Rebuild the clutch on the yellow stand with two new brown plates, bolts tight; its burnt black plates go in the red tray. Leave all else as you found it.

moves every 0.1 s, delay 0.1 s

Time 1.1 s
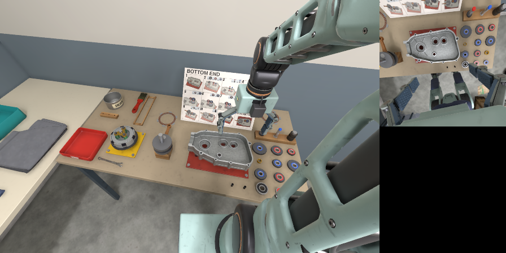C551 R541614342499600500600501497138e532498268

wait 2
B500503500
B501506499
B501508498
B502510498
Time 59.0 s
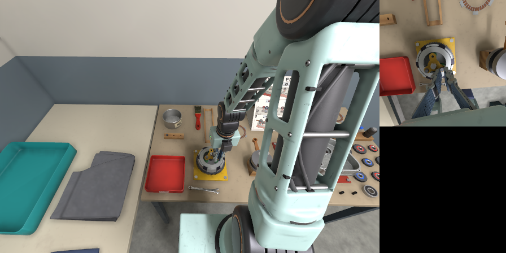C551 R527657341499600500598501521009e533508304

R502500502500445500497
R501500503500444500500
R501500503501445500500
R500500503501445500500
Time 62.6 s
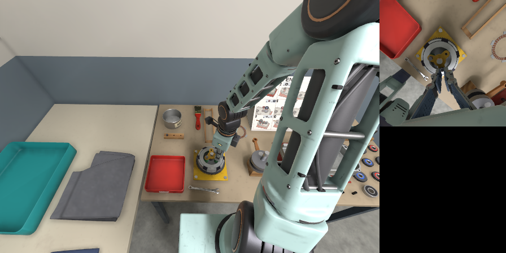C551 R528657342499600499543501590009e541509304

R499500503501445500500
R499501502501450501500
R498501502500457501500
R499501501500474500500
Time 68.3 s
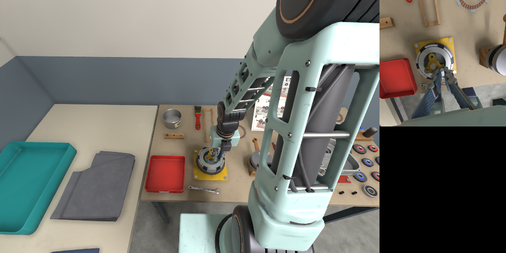C551 R527657341499600500598501521010e534508303

R502500501500447500497
R502500502500446500500
R501500503500445500500
R501500503500444500500
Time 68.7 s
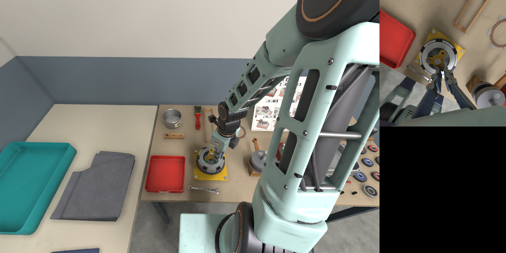C551 R528657342499600499552501585009e541509304

R500500503500444500500
R499500503501444500500
R499500503501449500500
R498501502500457500500
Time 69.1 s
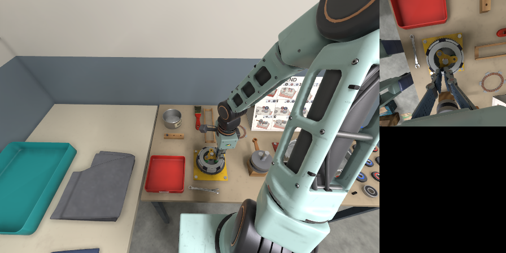C551 R528657343500600500483500599009e546510305

R499501501500474501500
R499501500500491501500
hold
hold
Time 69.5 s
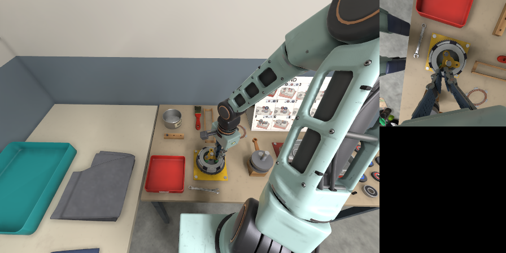C551 R528657344499600500452500588009e551511305

R500501498500519500507
R500500497500539500500
R500500496499551500500
R500500496499556500500
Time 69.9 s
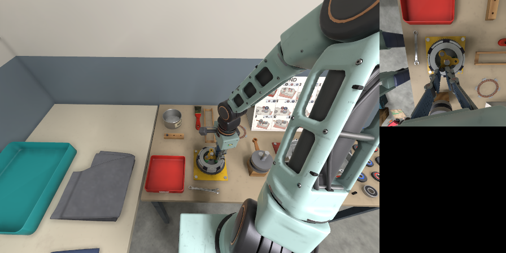C551 R528657343499600500488500599016e548510305

R499500497500558500500
R498499497500558500500
R498500497500558500500
R498500498500557500500
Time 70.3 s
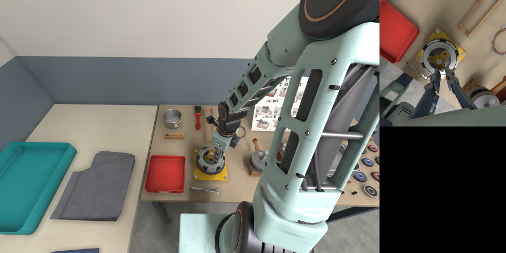C551 R528657342499600500568501573016e540508304

R496500498499558500500
R496500499499554500500
R498500500500533500500
R500500500500512500500
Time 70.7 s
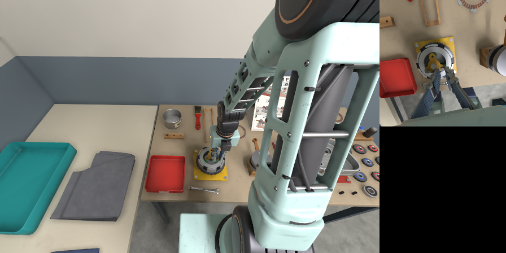C551 R526657341499600500600501499016e532508303

hold
R500500500
R500500500500499500492
R500500500500494500500
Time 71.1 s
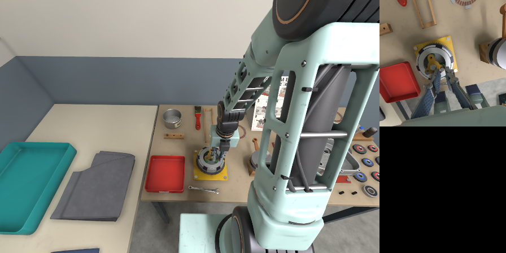C551 R526657341499600499600501497016e532508303

R501500501500486500500
R502500501500470500500
R502500501501455500497
R502500502501447500500
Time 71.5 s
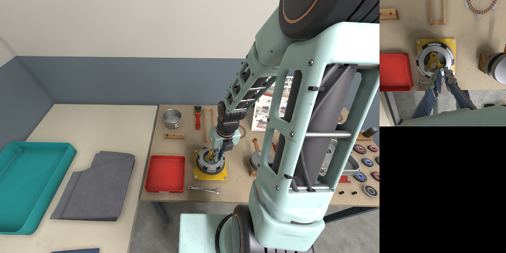C551 R527657341499600499596501529009e534508304

R502500502500445500500
R501500503500445500500e520503501
R501500503500445500500
R500500503501444500500
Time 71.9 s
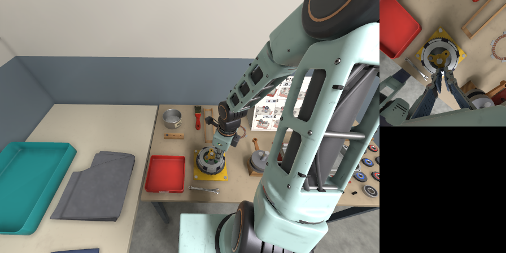C551 R528657342499600499543501590009e541509304

R499500503501445500500
R498500503500448500500
R498500502500457500500
R498500501500474501500
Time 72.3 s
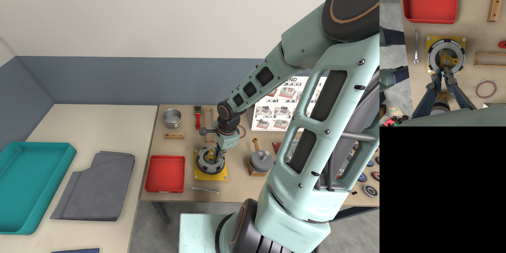C551 R528657344500600499466501594009e548510305

hold
R499500499
hold
R499500499500504500507
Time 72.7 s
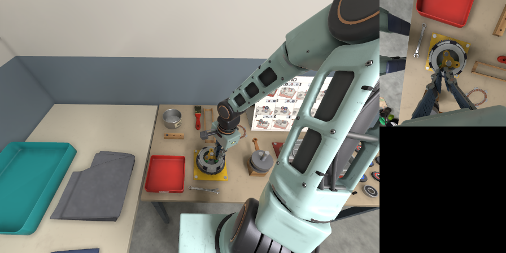C551 R528657344499600500452500588009e551511305

R499500498500519500500
R500500497500537500500
R501500496500550500500
R500500496500556500500
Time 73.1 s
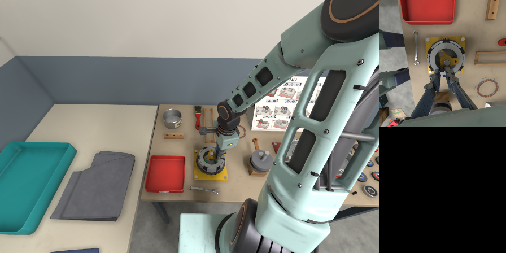C551 R528657343500600500488500599016e548510305

R499500497500558500500
R498500497500558500500
R498500497500558500500
R497499497500558500500
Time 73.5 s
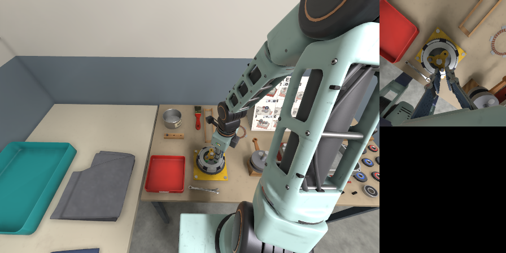C551 R528657342499600500568501573016e540508304

R497499498500558501500
R497500499500555501500
R498500500499533500500
hold
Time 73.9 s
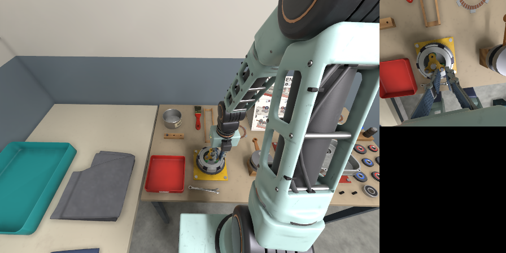C551 R526657341499600500600501501016e533507303

R500500500500501500500
hold
R500500500500499500492
R500500501500494500500
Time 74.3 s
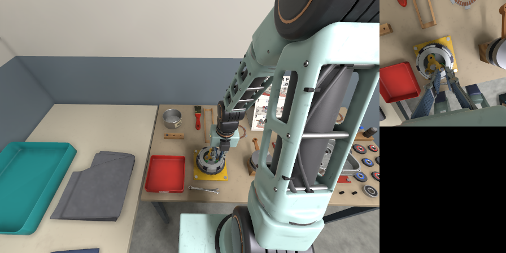C551 R526657341499600499600501497016e532507303

R501500500500486500500
R501500500500470500500
R502500501500455500497
R502500501500447500500
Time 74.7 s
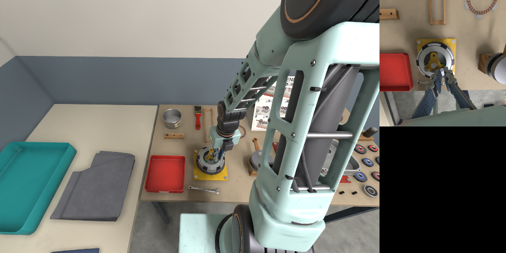C551 R527657341499600499596501530009e534508303

R502500502500445500500
R502500502500444500500
R501500503501444500500
R500500503501445500500
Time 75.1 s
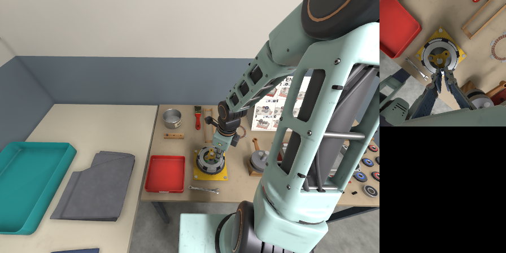C551 R528657342500600499543501590009e541508304

R500500503500445500500
R499501503500448500500e522506503
R499501502500456501500
R499501501500474501500
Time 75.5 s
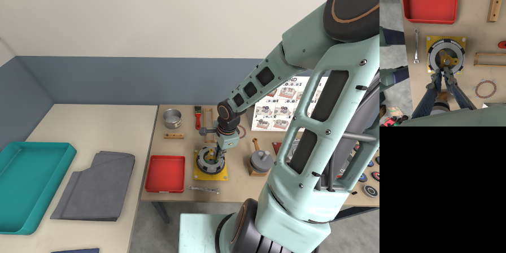C551 R528656344500600500466500594009e549510305

hold
hold
R500501498500519500507
R500501497500539500500
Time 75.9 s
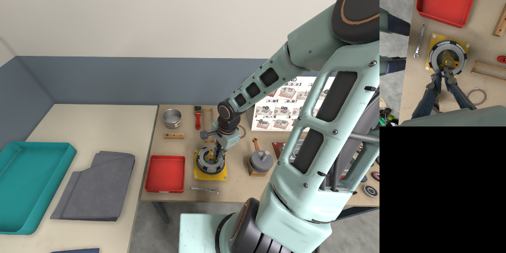C551 R528656344499600500455500589009e552511305

R500500496500551500500
R500499497500555500500
R499500497500558500500
R498500496499559500500
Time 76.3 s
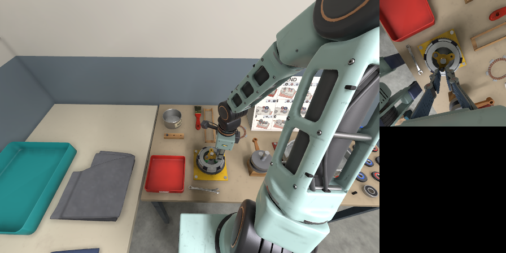C551 R528657342499600500540500592016e543509304

R498500497499559500500
R498499498500557500500
R497499498500557500500
R496500499500554500500
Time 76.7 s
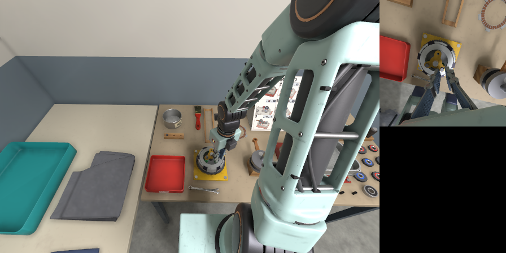C551 R527657341499600500593501538016e537508303

R497500500500534500500
R499500500500511500500
R501500500500502500500
hold
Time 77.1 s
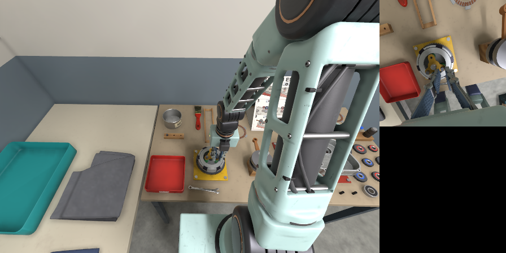C551 R526657341499600500600501497016e532507303

R500500500500498500492
R500500500500494500500
R501500500500486500500
R501500501500470500500
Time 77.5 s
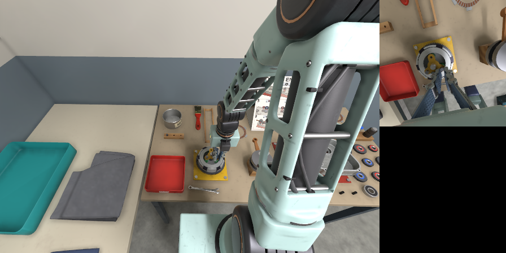C551 R526657341499600500600501503010e532507303

R502500501500455500497
R502500502500447500500
R502500502500445500500
R501500503500444500500
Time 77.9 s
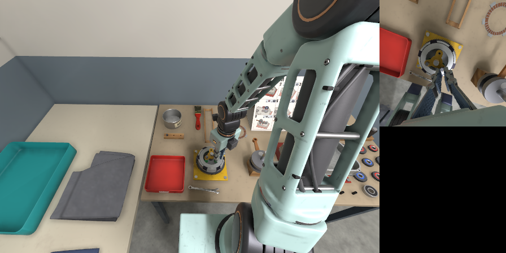C551 R528657341499600499576501565009e537508303

R501500503500444500500
R500500503500444500500
R499500503500445500500
R499500503500449501500
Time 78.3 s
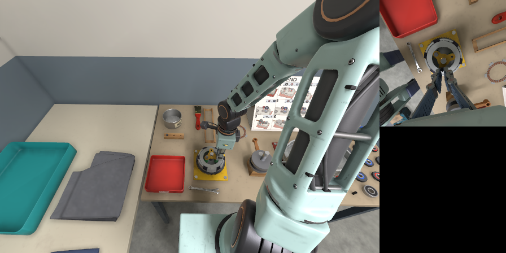C551 R528656343500600499503501600009e545509304

R498501502500455501500
R498501501501474501500
hold
R499501499500499500500
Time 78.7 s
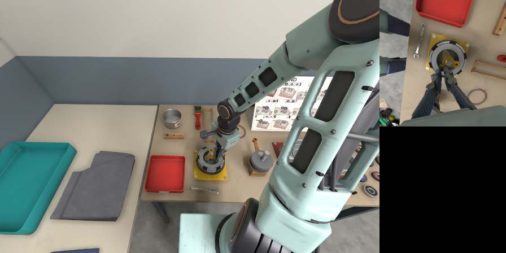C551 R528656344499600500452500588009e551511305

hold
hold
R500501498500519501507
R500500497500539500500
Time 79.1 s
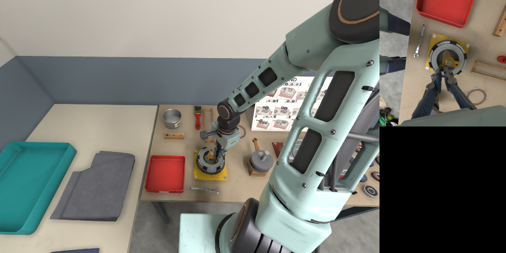C551 R528656344499600500454500589009e551511305

R499500496499551500500
R499500496499557500500
R500500496500559500500
R499500497500558500500
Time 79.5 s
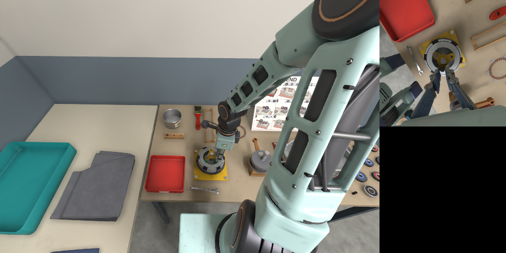C551 R528657342499600499531501595016e544509304

R498500497500557500500
R497500498500558500500
R496500498499559500500
R497500499499553500500
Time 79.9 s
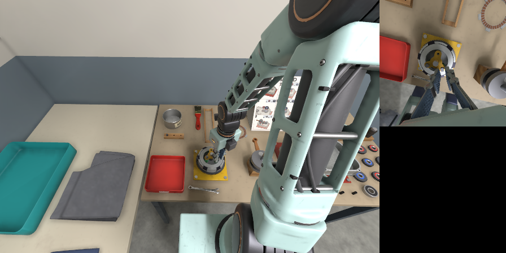C551 R527657341499600500596501527016e535508303

R498499500500534500500
hold
R500500500
R500501500500500500500
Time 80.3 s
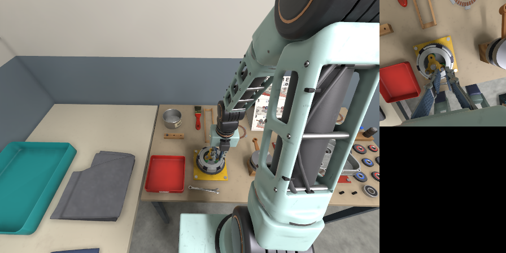C551 R526656341499600500600501497016e532507303

hold
R500500500
R500500500500498500492
R501500500500494500500
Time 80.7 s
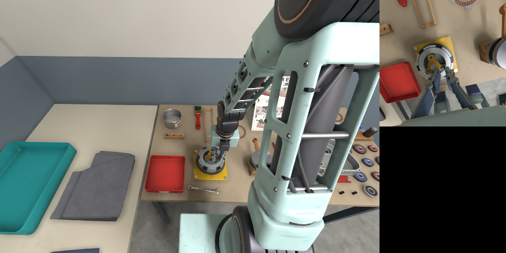C551 R526657341499600500600501498015e532507303

R501500500500486500500
R501499501500470500497
R502500501500455500500
R502500502500447500497
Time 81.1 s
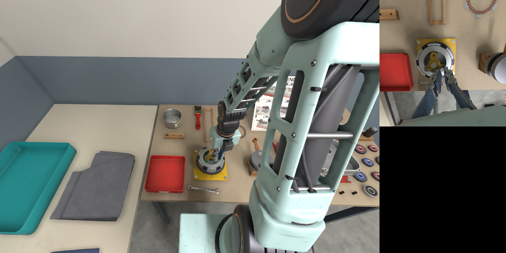C551 R527657341499600499596501529009e534508303

R502500502500444500500
R501500503501443500500
R501500503501444500500
R500500503500444500500
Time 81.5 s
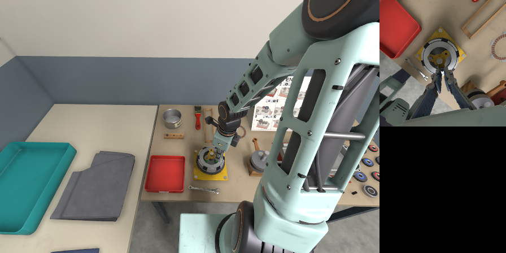C551 R528657342499600500543501590009e541508304

R499500503500445500500
R499500503500449500500e521505502
R498500502500455501500
R498500501500473501500
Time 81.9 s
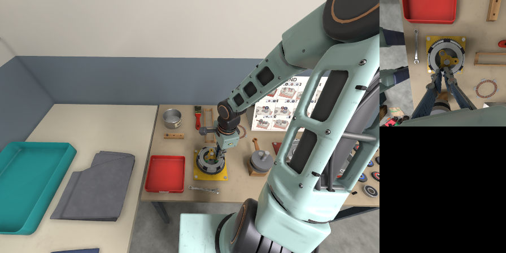C551 R528656344500600499467501594009e549510305

hold
R499500499
R499500499500500500500
hold
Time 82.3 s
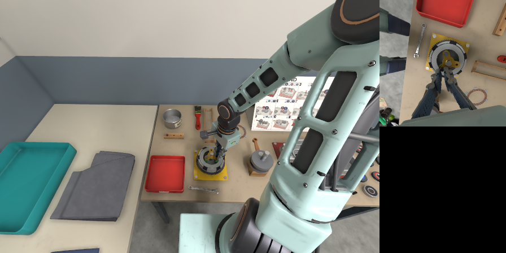C551 R528656344499600499453500588009e552511305

hold
R500500498500519501507
R500500497500539501500
R500500496500551500500
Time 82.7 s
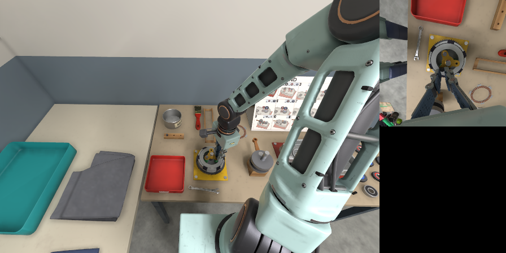C551 R528657343499600500478500598016e549510304

R500500496500556500500
R499500497500558500500
R499499497499558500500
R498500497499559500500
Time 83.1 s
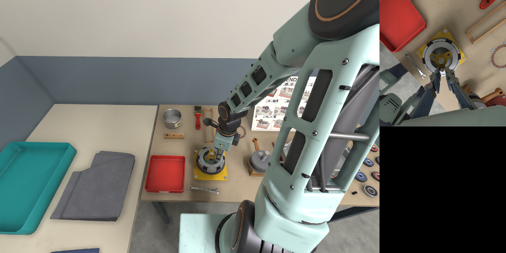C551 R528657342499600500550501586016e543509304

R497500498500558500500
R496500498500558500500
R497499499499554500500
R498500500499534500500
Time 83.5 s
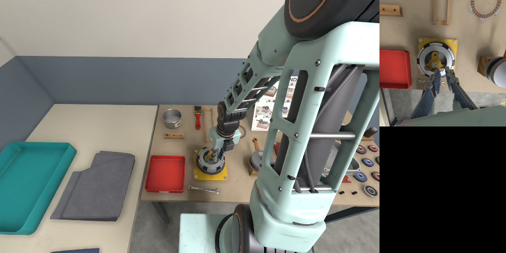C551 R527657341499600500599501517016e535507303

R499500500500512500500
hold
hold
R501500501500493500492
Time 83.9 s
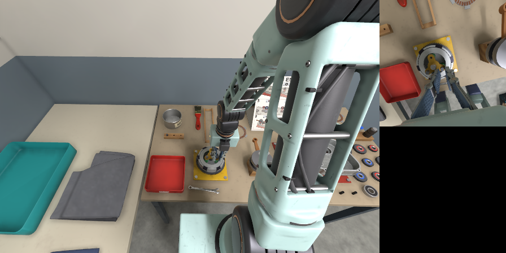C551 R526656341499600499600501496016e532507303

R501500501500485500500
R502500500500470500500
R502500500500455500497
R502500501500447500500
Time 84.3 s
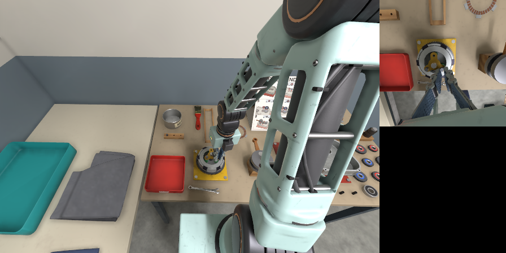C551 R527656341499600499596501529009e534507303

R502500502500444500500
R502500502500445500500
R501500502501445500500
R500500503501445500500
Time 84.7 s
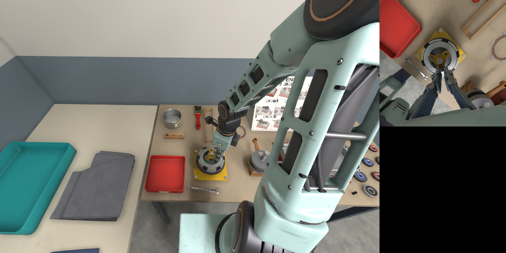C551 R528656342499600499543501590009e541508304

R500500503500445500500
R499500503500449500500
R499500502500456500500
R499501501500474501500
